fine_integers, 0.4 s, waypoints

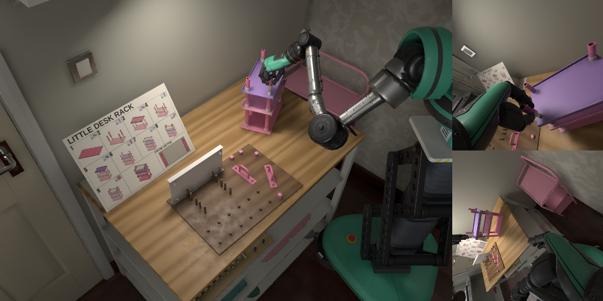R 306 -51 255, -49 86 -13, 64 26 -72, 96, tips 15 -12 123, 21 106 124, 4 106 125, -13 107 122, -28 104 102. L 311 564 268, 1 6 -100, -22 -97 -6, 7, tips 15 -36 124, 23 -57 126, 6 -58 125, -10 -42 56, -22 -42 51. Base. Camera -848 728 1152, 68 0 -74, 0 -100 -1
30569,-5066,25470,-13697,-10133,-1769,9600,1497,-1206,12306,2109,10566,12423,398,10634,12532,-1252,10670,12162,-2813,10437,10222,31141,56378,26799,-30603,3401,-39,687,1504,-3563,12403,2347,-5653,12552,554,-5847,12505,-1019,-4222,5593,-2207,-4199,5070,0,0,0

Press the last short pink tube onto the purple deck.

30574,-5067,25469,-13698,-10132,-1768,9600,1492,-1200,12307,2112,10562,12425,393,10631,12533,-1256,10666,12164,-2816,10434,10224,31156,56372,25110,-30604,3401,-39,0,1707,-4856,11917,2246,-5018,12315,545,-5179,12225,-1044,-4205,5623,-2168,-4201,5055,-1,7,0
